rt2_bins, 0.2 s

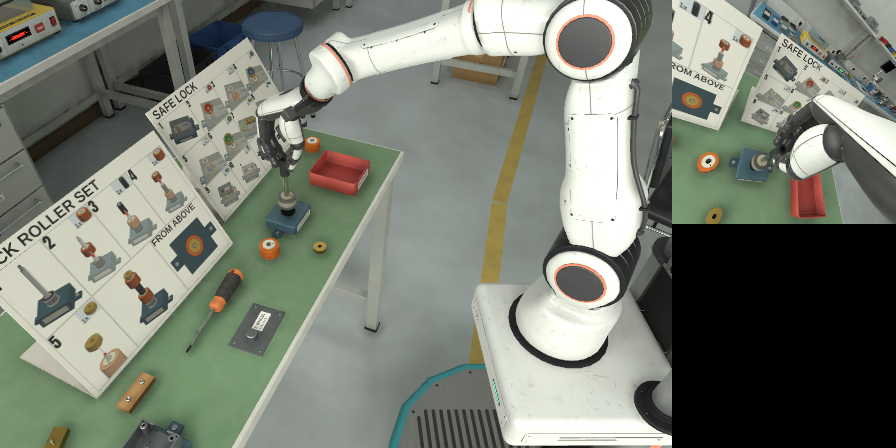R 573 -360 997, 0 0 -100, 76 -65 0, 12, tips 21 49 176, 34 82 178, 9 82 177, -14 58 84, -30 58 76. Camera 463 539 1654, 0 -73 -69, -100 0 0

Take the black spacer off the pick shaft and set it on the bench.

0 126 129 148 127 127 126 255 128 128 128 128 127 128 128 128 128 128 129 126 128 129 127
